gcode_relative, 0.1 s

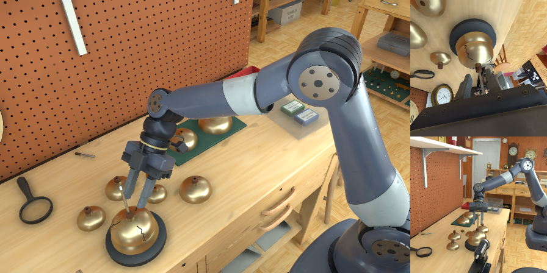R 471 350 138, -17 62 -77, -96 -28 -1, 34. Base. Camera 29 487 715, 58 -46 -67, -63 -77 -2

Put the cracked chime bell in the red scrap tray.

G91 G1 X-1.0 Y1.9 Z-2.4
